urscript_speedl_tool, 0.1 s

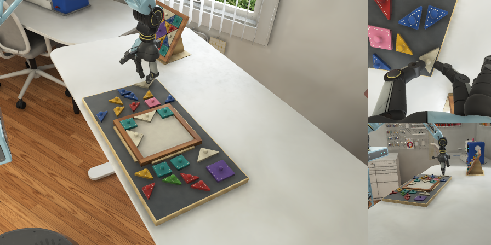R -103 752 1159, -4 100 5, -67 -7 74, 19, tips 0 -22 176, 30 125 157, 0 20 178, -30 125 157. Base. Camera 822, 5 65 76, 100 -8 0

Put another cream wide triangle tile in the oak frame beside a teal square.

speedl(in_tool([0.008, -0.005, 0.027, 0.00, 0.00, 0.00]), a=5)
rq_move(222)
set_thumb([0.000, 0.000, 0.000])
set_index([0.000, 0.000, 0.000])
set_middle([0.000, 0.000, 0.000])
set_ring([0.000, 0.000, 0.000])
set_base([0.000, 0.000, 0.00])
